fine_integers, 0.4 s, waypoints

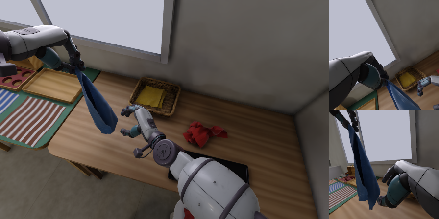R 684 73 201, -9 76 -64, 83 41 37, 49, tips 21 23 154, 30 93 155, 6 93 155. L 666 194 444, 32 -5 -95, -94 -11 -31, 0, tips 20 -49 154, 31 -64 155, 6 -58 153. Base. Camera 441 -191 777, 54 22 -81, 46 -89 7
68415,7288,20110,-11333,-22058,-9621,4949,2120,2301,15356,2995,9307,15468,625,9274,15458,66650,19445,44409,-21782,19618,-4083,0,1951,-4909,15373,3119,-6407,15542,623,-5834,15342,0,0,0

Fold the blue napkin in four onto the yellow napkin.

68890,4196,21488,-11832,-20986,-9780,4998,2112,2315,15357,3023,9359,15476,629,9293,15461,66624,19394,44436,-21779,19616,-4080,0,2256,-6667,14767,2936,-5061,15055,578,-5593,15218,12,3,-2
